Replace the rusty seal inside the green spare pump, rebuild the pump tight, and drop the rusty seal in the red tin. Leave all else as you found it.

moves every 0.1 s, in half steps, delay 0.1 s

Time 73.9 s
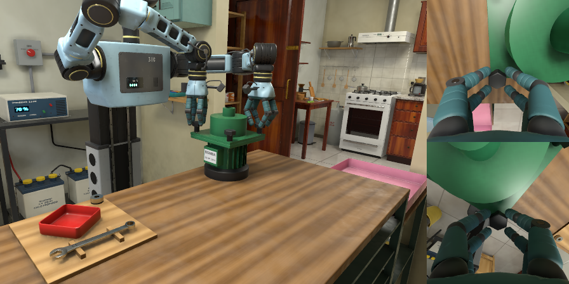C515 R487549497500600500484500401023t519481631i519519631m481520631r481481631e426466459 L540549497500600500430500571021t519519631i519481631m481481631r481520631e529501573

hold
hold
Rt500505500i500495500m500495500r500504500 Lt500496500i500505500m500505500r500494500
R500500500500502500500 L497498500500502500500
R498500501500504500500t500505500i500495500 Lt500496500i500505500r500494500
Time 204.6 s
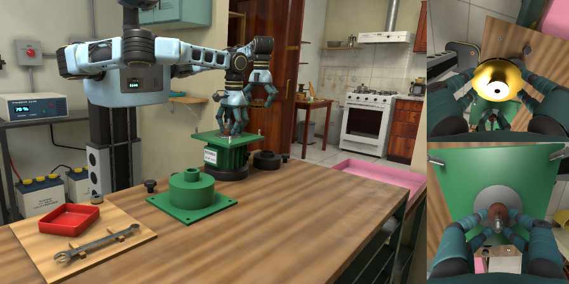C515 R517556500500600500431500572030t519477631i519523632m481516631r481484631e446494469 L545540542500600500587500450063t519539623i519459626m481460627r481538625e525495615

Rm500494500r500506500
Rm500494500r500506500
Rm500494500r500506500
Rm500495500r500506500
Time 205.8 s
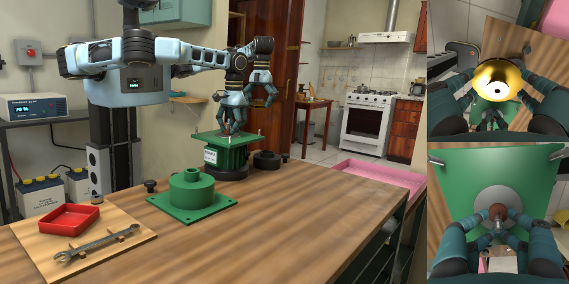C515 R517556500500600500431500572024t519481630i519521631m481505631r481496630e446494469 L545540541500600500587500450063t519539623i519459626m481460627r481538625e525495615

R494456500
R494440500
R490422495
R470420473
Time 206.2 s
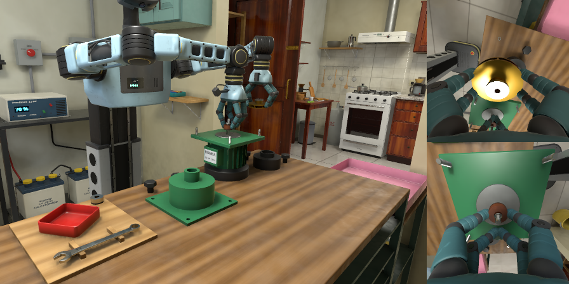C515 R517551500500600500431500572024t519481630i519520631m481505631r481496630e446491469 L545540541500600500587500450063t519539623i519459626m481460626r481538625e525495615

R443430446500502500500
R412466412500504500500
R393502389
R381526375500506503500
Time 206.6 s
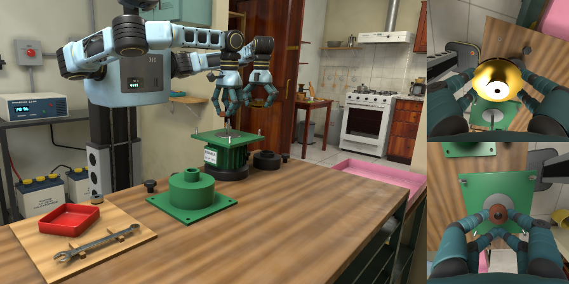C515 R511540494501600500431500573023t519481629i519520631m481505631r481496630e440485462 L545540542500600500587500450063t519539623i519459626m481460626r481538625e525495615

R376538372500506503500
R373542372500506503500
R373542375e366518417
R371542373500506503500e362522431
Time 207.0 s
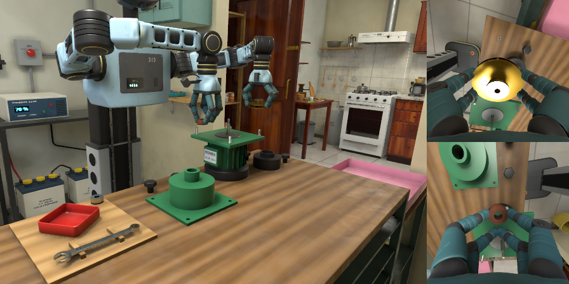C515 R493544474501600500434501575023t519481629i519520631m481505631r481496630e422486444 L545540541500600500587500450063t519539623i519459626m481460626r481538625e525495615

R371544373e361524445
R372544370500506503500t500527487e359530457
R373544372500506503500e359532470
R373544372498506501500e364538482
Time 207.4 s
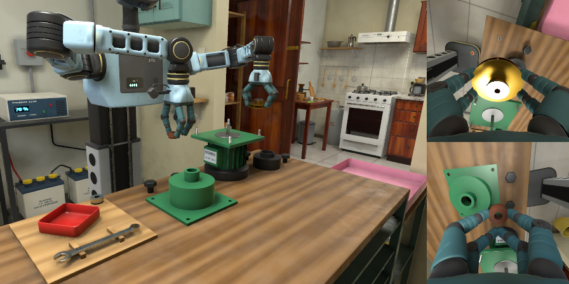C515 R474551454501600500436500577023t519481629i519520631m481505631r481496630e400490434 L544540542500600500587500450063t519539623i519459626m481460626r481538625e525495615

R373544372498506501500e369538494
R373544372498506501500e375536504 Li501520497m501520495
R371544373e387536512 Li501520497m501520495
R373544372500504503500e399536517 Li501520497m501520495
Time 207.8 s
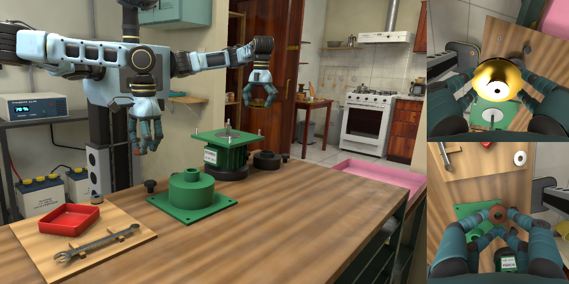C515 R455557434501600500438500579023t519481629i519520631m481505631r481496630e378495432 L544540541500600500587500450063t519539623i519459626m481460626r481538625e525495615

R373544372500506503500e409530522 Li501520497m501520495
R374546373 Li501520497m501520495
R381548381498506501500 Li501520497m501520495
R404556408 Li501520497m501520495
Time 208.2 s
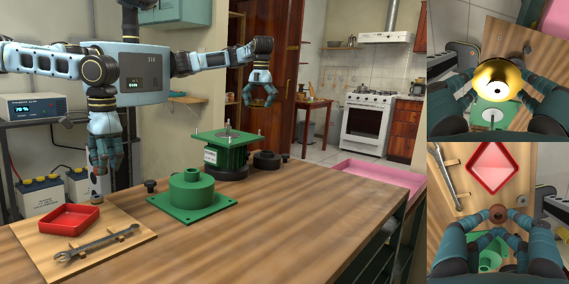C515 R437564414501600501440500580023t519481629i519520631m481505631r481496630e362501435 L544540541500600500587500450063t519539623i519459626m481460626r481538625e525495615

R435558439 Li501520497m501520495
R464546470i500455469 Li501520497m501520495
R484528487 Li501520497m501520495
Li501520497m501520495
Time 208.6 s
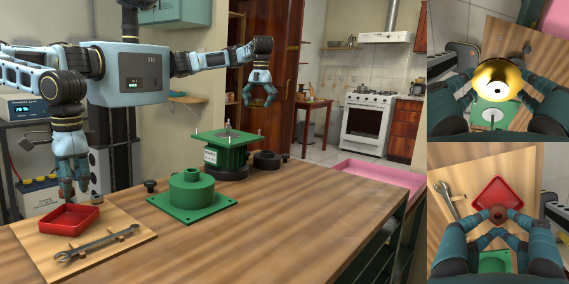C515 R425572402501600501442500581023t519481629i519520631m481505631r481496630e357503437 L544540541500600500587500450063t519539623i519459626m481460626r481538625e525495615

Li501520498m501520496
R497500503 Li501520498m501520496
Li501520497m501520495
R497502503 Li502520497m501520496
R500512503 Li502520497m501520496
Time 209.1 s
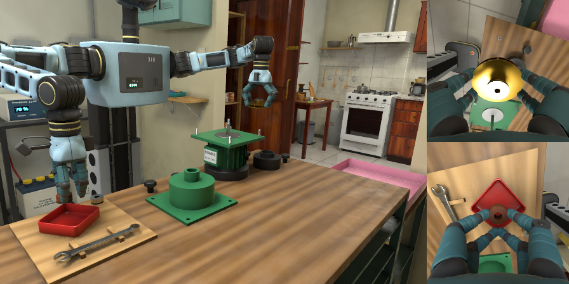C515 R424574402500600500442500581023t519481629i519520631m481505631r481496630e357504437 L544540541500600500587500450063t519539623i519459626m481460626r481538625e525495615

R500528503 Li502520497m502520496
R501550504 Li502520497m502520496
R500566503 Li502520497m502520496
R500566503 Li502520497m502520496
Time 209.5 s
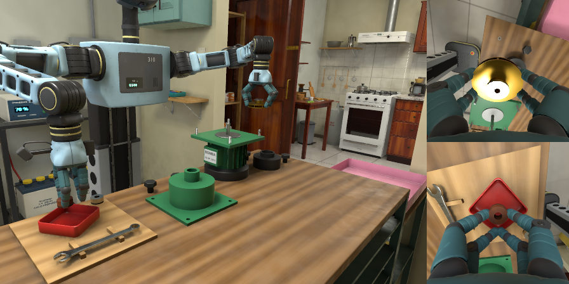C515 R424577402500600500442500581023t519481629i519520631m481505631r481496630e358504437 L544540541500600500587500450063t519539623i519459626m481460626r481538625e525495615

R498556501 Li502520497m502520496
R498536501t499526488i501455468 Li502520497m502520496
Li502520497m502520496
Li502520497m502520496
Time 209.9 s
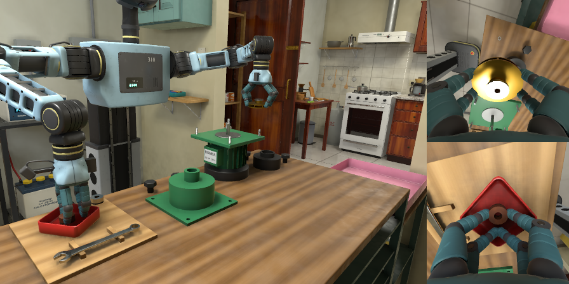C515 R424587402500600500442500581023t519481629i519520631m481505631r481496630e360506436 L544540541500600500587500450063t519539623i519459626m481460626r481538625e525495615

Li502520497m502520496
Li502520497m502520496
Li502520497m502520496
R498494501 Li502520497m502520496
Li502520497m502520496
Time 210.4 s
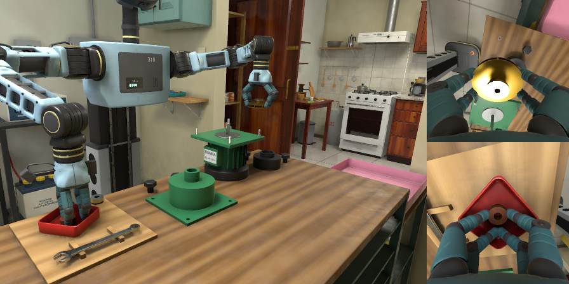C515 R424588402500600500442500581023t518481630i519520631m481505631r481496630e360506436 L544540541500600500587500450063t519539623i519459626m481460626r481538625e525495615

Li502520497m502520496
Li502520497m502520496
Li502520497m502520496
Rt501526489i500457471m500463469r500536470 Li502520497m502520496
R498504501t500513496i500476490m500480488r500519488 Li502520497m502520496
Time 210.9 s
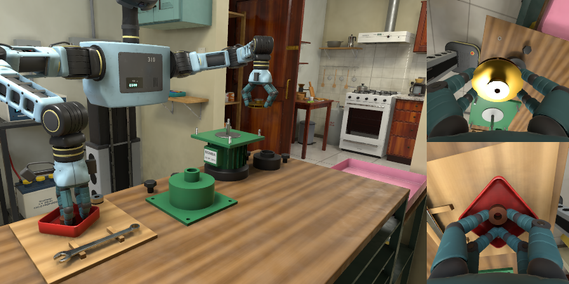C515 R424587402500600500442500581023t518481630i519520631m481505631r481496630e360506436 L544540541500600500587500450063t519539623i519459626m481460626r481538625e525495615

R497506503t500499500i500501500m500502500r500498500 Li502520497m502520496
R497506503t500498500i500503500m500505500r500496500 Li502520497m502520496
Rt500496500i500504500m500507500r500494500 Li502520497m502520496
R498484501t500490500i500509500m500518500r500482500 Li502520497m502520496
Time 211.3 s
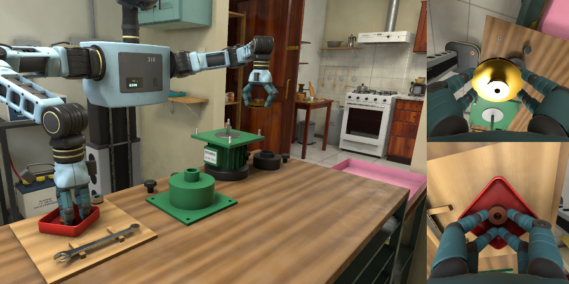C515 R424588402500600500442500581027t518479630i519522631m481507631r481493631e360506436 L544540541500600500587500450063t519539623i519459626m481460626r481538625e525495615

R498458501t500489500i500509499m500520500r500480500 Li502520497m502520496
R501436528t500494501i500504500m500516500r500483500 Li502520497m502520496
R501424572t501502501i500499500r500491500 Li502520497m502520496
R503432618 Li502520497m502520496
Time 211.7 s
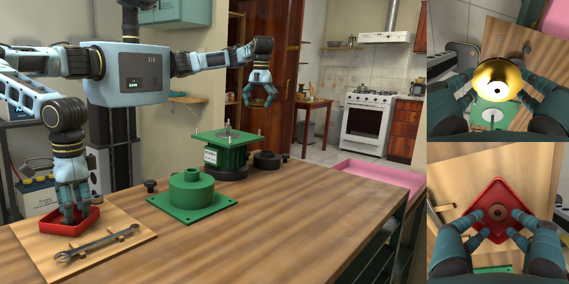C515 R424583402500600500442500581045t518469630i519530631m481525631r481476631e359505436 L544540541500600500587500450063t519539623i519459626m481460626r481538625e525495615

R505446651m500501500 Li502520497m502520496
R504478644 Li502520497m502520496
R502512611m500499500r500501500 Li502520497m502520496
R502528567 Li502520497m502520496
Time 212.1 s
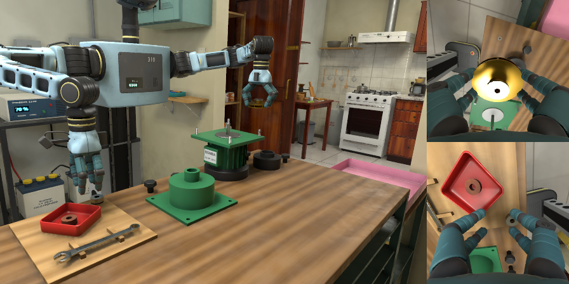C515 R425574421500600499442501581038t519473631i519527631m481528631r481472631e352505440 L544540541500600500587500450063t519539623i519459626m481460626r481538625e525495615

R499526533 Li502520497m502520496
R499514514 Li502520497m502520496
Li502520497m502520496
Li502520497m502520496
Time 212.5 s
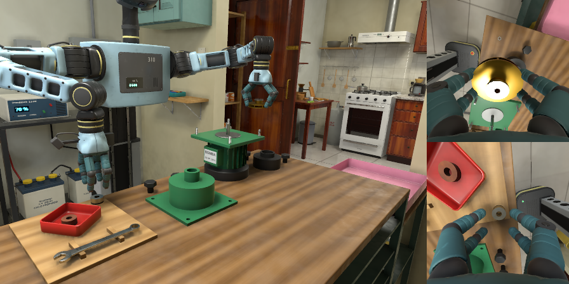C515 R426578429500600500442500581038t519473631i519527631m481527631r481473631e351506440 L544540541500600500587500450063t519539623i519459626m481460626r481538625e525495615

Li502520497m502520496
Li502520497m502520496
L498496501i502520497m502520496
Li502520497m502520496
R500500503 Li502520497m502520496
Li502520497m502520496
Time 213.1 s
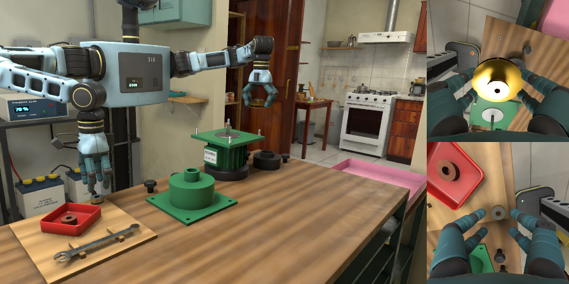C515 R426578430500600500442500581038t519473631i519527631m481527631r481473631e351506440 L544540541500600500587500450063t519539623i519459626m481460626r481538625e525495615

Li502520497m502520496
Li502520497m502520496
Li502520497m502520496
Li502520497m502520496
Li502520497m502520496
R498504501t500505500i500495500m500495500r500504500 Li502520497m502520496
R498522501500502500500 Li502520497m502520496
R498542501r500504500 Li502520497m502520496
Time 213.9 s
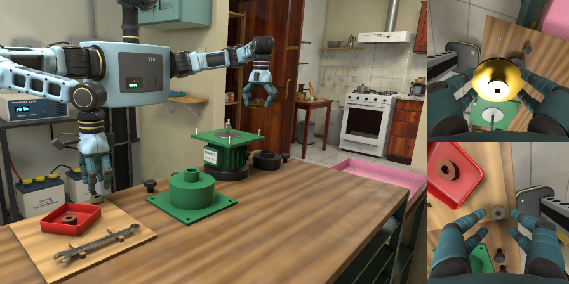C515 R426579430500600500442500581037t519474631i519526631m481526631r481474631e352506440 L544540541500600500587500450063t519539623i519459626m481460626r481538625e525495615

R498556501t500509498i500487497m500487497r500513497 Li502520497m502520496
R498556501t500501500i500499500m500499500r500501500 Li502520497m502520496
R498542501 Li502520497m502520496
Li502520497m502520496
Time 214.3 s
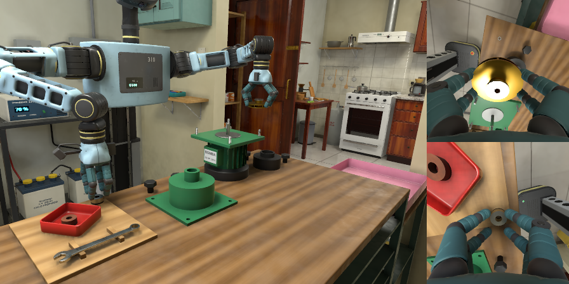C515 R426586430500600500442500582020t519482630i519517630m481517630r481482630e354507439 L544540541500600500587500450063t519539623i519459626m481460626r481538625e525495615

Rr500498501 Li502520497m502520496
Li502520497m502520496
Li502520497m502520496
Li502520497m502520496
Rt500505500i500495500m500495500r500505500 Li502520497m502520496
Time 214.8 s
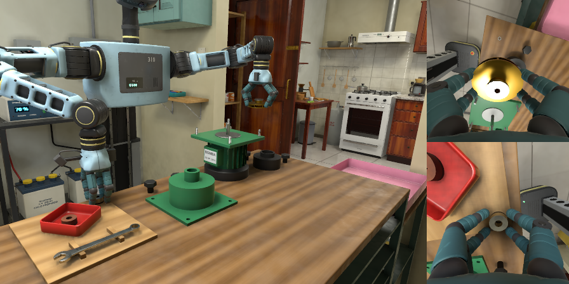C515 R426589430500600500442500582027t519479631i519522631m481522631r481478631e354507438 L544540541500600500587500450063t519539623i519459626m481460626r481538625e525495615

Li502520497m502520496
R497498500500498500500t500505500r500505500 Li502520497m502520496
Rt500505500i500495500m500495500r500505500 Li502520497m502520496
R498498501500500500500t500505500i500496500m500496500r500505500 Li502520497m502520496
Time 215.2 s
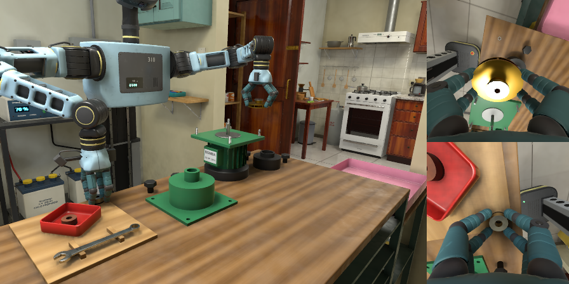C515 R426589430500600500442500581018t519484631i519517631m481517631r481483631e354507438 L544540541500600500587500450063t519539623i519459626m481460626r481538625e525495615

Rt500505500i500496500m500496500r500505500 Li502520497m502520496
Rt500505500i500495500m500495500r500505500 Li502520497m502520496
Rt500501500r500505500 Li502520497m502520496
R498494501i500501500m500501500r500505500 Li502520497m502520496
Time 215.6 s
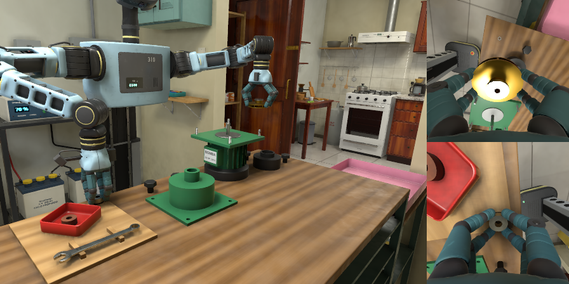C515 R426589430500600500442500582009t519489632i519513631m481513631r481488631e354507438 L544540541500600500587500450063t519539623i519459626m481460626r481538625e525495615

R501472504t500502499i500498499m500498499r500501499 Li502520497m502520496
R514446514t500508497i500491496m500491496r500508496 Li502520497m502520496
R548426541t500512495i500483493m500483493r500513493e533482483 Li503520497m502520496
R584420568t500510496i500485494m500485494r500512494e572472468 Li503520497m502520496e500496497
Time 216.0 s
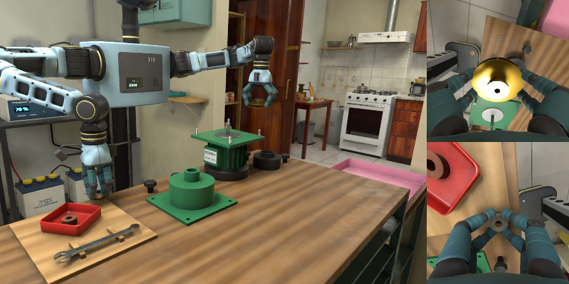C515 R427584431500600500442500582006t519490631i519512631m481512631r481490631e354507439 L544540541500600500587500450063t519539623i519459626m481460626r481538625e525495615

R613420590t499510496i500485494m500485494r500513494 Li503520497m502520496
R627424600t499511495i500484492m500484493r500515493 Li503520497m502520496
R631424604t499512495i500482492m500483492r500517492 Li503520497m502520496
R632426606 Li503520497m502520496
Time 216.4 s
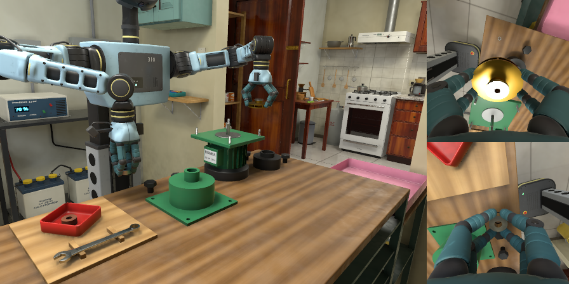C515 R445572443500600500442500582004t519491630i519511630m481510630r481491630e367503433 L545540541500600500587500450063t519539623i519459626m481460626r481538625e525494615

R632426609i500482491e661458498 Li503520497m502520496
R633426610i500485492e664456513 Li503520497m502520496
R634426609e662454530 Li503520497m502520496
R634426609e659462546 Li503520497m502520496
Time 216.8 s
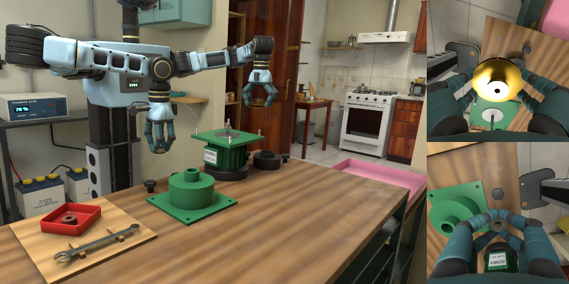C515 R465561460499600499442500582000t520494629i519508630m481507629r481493630e392496432 L544540541500600500587500450063t519539623i519459626m481460626r481538625e525494615

R634426609e654466561 Li503520497m502520496
R634424609 Li503520497m502520496
R633424607 Li503520497m502520496
R633426607 Li503520497m502520496
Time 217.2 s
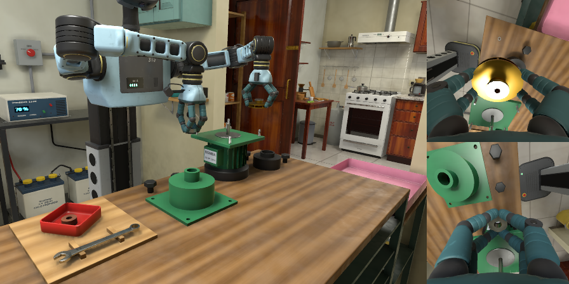C515 R487549476499600499442500582000t520494629i519508630m481507629r481493630e416490440 L545540541500600500587500450063t519539623i519459626m481460626r481538625e525494615

R632426606 Li503520497m502520496
R624436600 Li503520497m502520496
R596472579 Li503520497m502520496
R561506553 Li503520497m502520496
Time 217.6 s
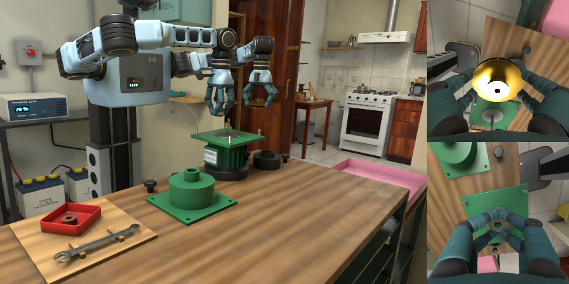C515 R507538492499600500442499582000t520494629i519508630m481507629r481493630e436486457 L545540542500600500587500450063t519539623i519459626m481460626r481538625e525494615

R530522527 Li503520497m502520496
Li503520497m502520496
Li503520497m502520496
Li503520497m502520496
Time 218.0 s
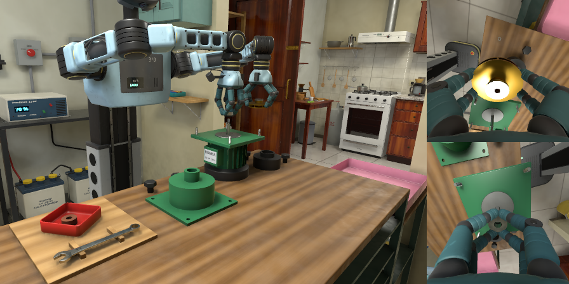C515 R513541497499600500442500582000t520494629i519508630m481507629r481493630e443488466 L545540541500600500587500450063t519539623i519459626m481460626r481538625e525494615

Li503520497m502520496
Li503520497m502520496
Li503520497m502520496
Li503520497m502520496
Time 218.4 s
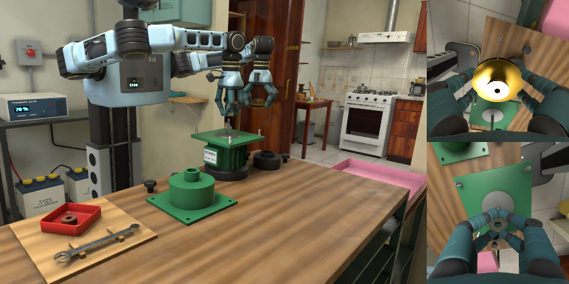C515 R514541497500600500442500582000t520494629i519508630m481507629r481493630e443488466 L545540542500600500587500450063t519539623i519459626m481460626r481538625e525494615

Li503520497m502520496
Li503520497m502520496
R494498500 Li503520497m502520496
Li503520497m502520496
R493498498 Li503520497m502520496
Li503520497m502520496
Li503520497m502520496
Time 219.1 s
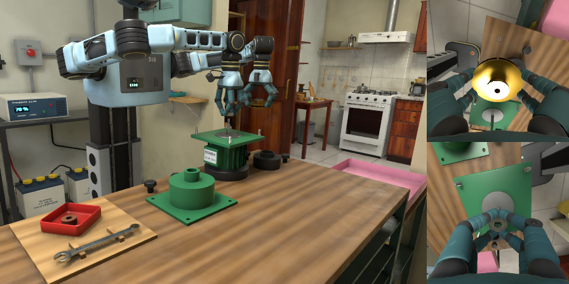C515 R513541497500600500442500582000t520494629i519508630m481507629r481493630e443488465 L545540542500600500587500450063t519539623i519459626m481460626r481538625e525494615

Li503520497m502520496
Li503520497m502520496
Li503520497m502520496
R497506500 Li503520497m502520496
R497520500 Li503520497m502520496
R497532500 Li503520497m502520496
R494538500 Li503520497m502520496
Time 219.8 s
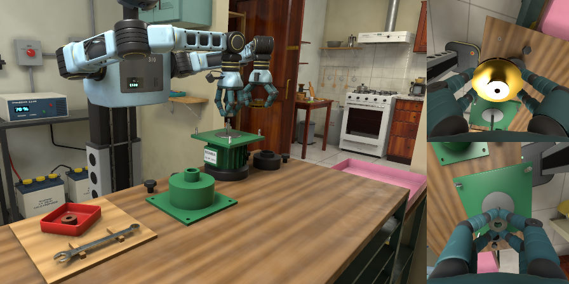C515 R513542497500600500442500582000t520494629i519508630m481507629r481493630e443488465 L545540542500600500587500450063t519539623i519459626m481460626r481538625e525494615

R494536500 Li503520497m502520496
R494532500 Li503520497m502520496
R496534501 Li503520497m502520496
R496546498 Li503520497m503520496
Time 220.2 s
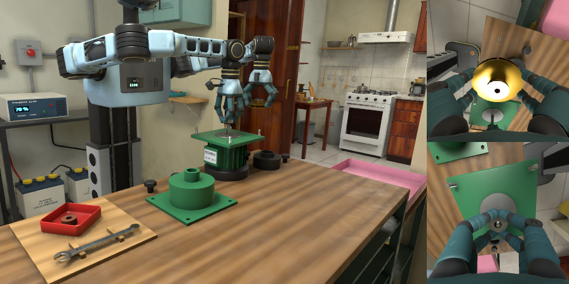C515 R513547497500600500442500582000t520494629i519508629m481507629r481493629e443491465 L545540542500600500587500450063t519539623i519459626m481460626r481538625e525494615

R496552498 Li503520497m503520496
R496554498 Li503520497m503520496
R496548498 Li503520497m503520496
R496542498 Li503520497m503520496
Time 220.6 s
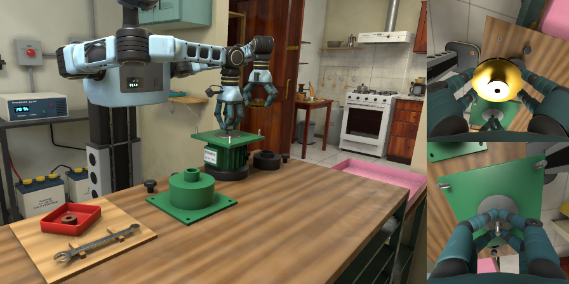C515 R513553497500600500442500582000t520495629i519508629m481507629r481493629e444494464 L544540542500600500587500450063t519539623i519459626m481460626r481538625e525494615

R496530498 Li503520497m503520496
Li503520497m503520496
R496518498 Li503520497m503520496
Li503520497m503520496
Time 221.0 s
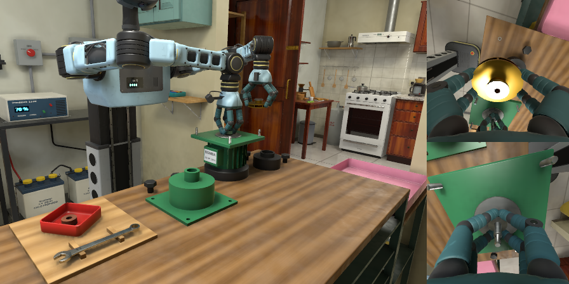C515 R514557497500600500442500582000t520495629i519508629m481507629r481493629e444495464 L544539542500600500587500450063t519539623i519459626m481460626r481538625e525494615

Li503520497m503520496
Li503520497m503520496
Li503520497m503520496
R495512497t499505497i500489495m500490495r500511494 Li503520497m503520496
R495502497t499496500i500499499m500500499r500500499 Li503520497m503520496
R495498497t499487502i500510502m500511502r500489502 Li503520497m503520496
Rt499485502i500513502m500514502r500486502 Li503520497m503520496
R496496498t499484502i500514502m500516502r500485502 L489494491i503520497m503520496
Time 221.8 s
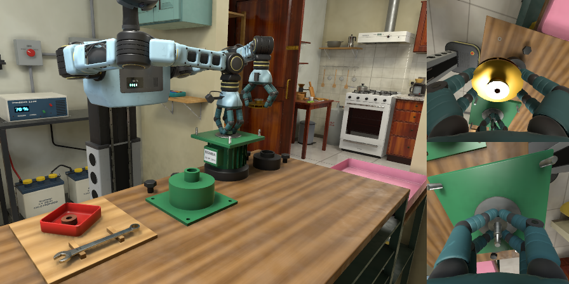C515 R513557497500600500442500582001t520492629i519509629m481508629r481491629e444495464 L545540542500600500587500450063t519539623i519459626m481460626r481538625e525494615

R494496500t499487502i500512502m500514502r500487502 L480494480i503520497m503520496
R494480500t499491501i500509501r500490501 L465492459i503520497m503520496
R496454498i500502501m500501501 L451492436i503520497m503520496
R491416489t500505499i500492498m500492498r500507498 L437492414i503520497m503520496
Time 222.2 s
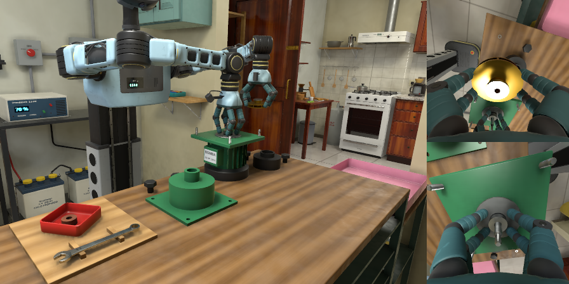C515 R513556497500600500442500582032t518475631i519523631m481524631r481476631e444495464 L543539539500600500587500450063t519539623i519459626m481460626r481538625e526494613

R481380474500498500500t500512497i500483495m500483495r500518495 L425490399i503520497m503520496
R459384440t501503499i500496499m500496499r500504499 L417490390i503520497m503520496
R437416401500494500500t500506499i500492498m500492498r500509498 L413488385i503520497m503520496
R420466371500494500500t500497501i500507502m500507502r500494502 L413488382i503520497m503520496
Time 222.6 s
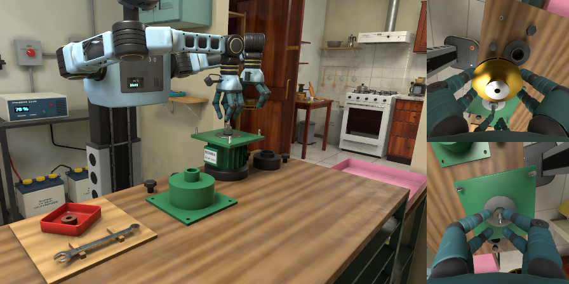C515 R512541493500600500442500581016t518482629i519514629m481514629r481485629e441488462 L533539525500600500587500450063t519539623i519459626m481460626r481538625e529491601

R410508354500492500500t500498501m500506502r500495502 L412488381i503520497m503520496
R407534348500492500500i500507502 L418496388i503520497m503520496e487482385
R406548346498492501500 L427506402i503520497m503520496e483488396
R406550349498492501500 L445518429i503520497m503520496e485496424
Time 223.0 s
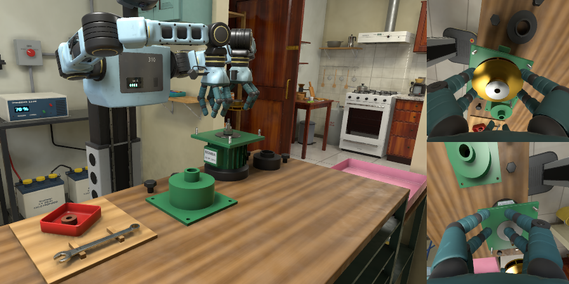C515 R500539472501600500439500579024t518479631i519519630m481519631r481480631e426487447 L520537506500600501587500450063t519539623i519459626m481460626r481538625e528488582

R406552349498494501500 L464528457498500501500i503520497m503520496
R406552349500494503500 L482526481i503520497m503520496
R409552349498494501500 L493518495i503520497m503520496
R409552349498492501500e410524471 Li503520497m503520496
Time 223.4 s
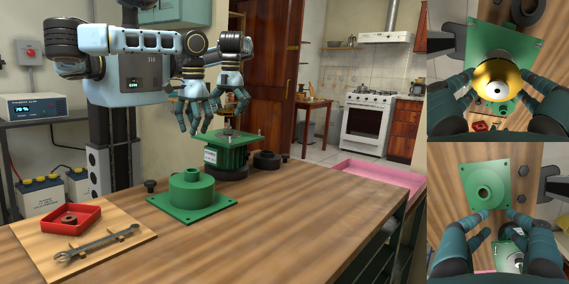C515 R485547448501600500436500577026t518479631i519520631m481520631r481479631e409492436 L513541497500600500587500450063t519539623i519459626m481460626r481538625e527488573

R409552349498492501500 Li503520497m503520496
R409550349498492501500 Li503520497m503520496
R409550349498492501500 Li503520497m503520496
R409550349 Li503520497m503520496
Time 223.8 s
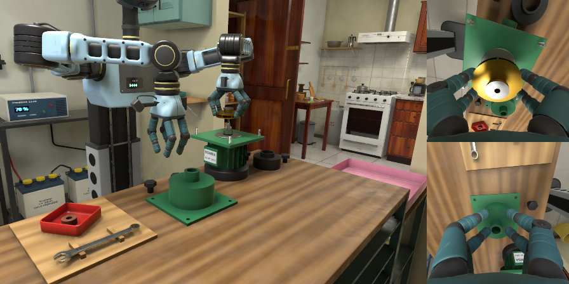C515 R472555425500600501433500574026t518479631i519521631m481520631r481479631e395496432 L513543497500600500587500450063t519539623i519459626m481460626r481538625e527488572

R409550349498494501500 L500496503i503520497m503520496
R410550351497494500500 Li503520497m503520496
R410550351497492500500 Li503520497m503520496
R419544367 Li503520497m503520496
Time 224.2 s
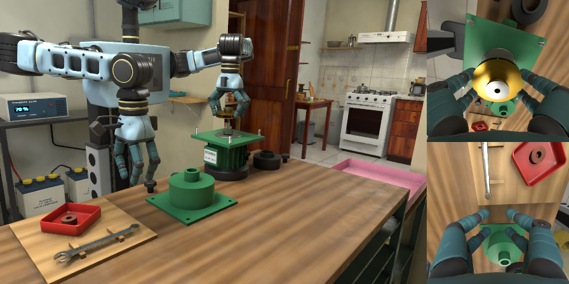C515 R458563401500600501430499572026t518479631i519521631m481520631r481479631e387501431 L513542497500600500587500450063t519539623i519459626m481460626r481538625e527488572

R432536392497494500500 Li503520497m503520496
R455522428 Li503520497m503520496
R476512463 Li503520497m503520496
Li503520497m503520496
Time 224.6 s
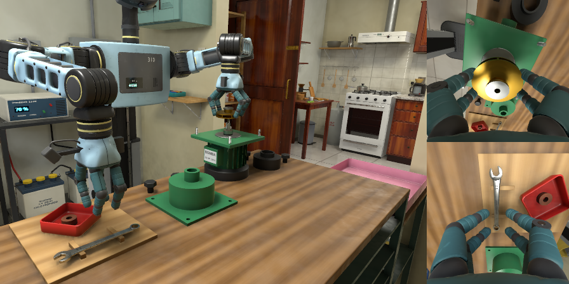C515 R446570382500600501428499569026t518479631i519521631m481520631r481479631e387504431 L513542496500600500587500450063t519539623i519459626m481460626r481538625e527488572

Li503520497m503520496
Li503520497m503520496
Li503520497m503520496
Li503520497m503520496
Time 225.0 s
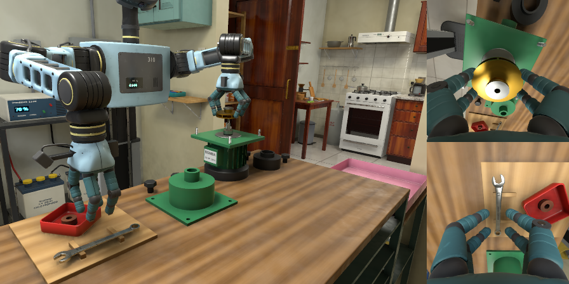C515 R445570380500600500427500569026t518479631i519521631m481520631r481479631e388505431 L513542497500600500587500450063t519539623i519459626m481460626r481538625e527488572

Li503520497m503520496
Li503520497m503520496
R502496506 L502498506i503520497m503520496
R504496507 Li504520497m503520496
Li504520497m503520496
L500496506i504520497m503520496
L500496506i504520497m503520496
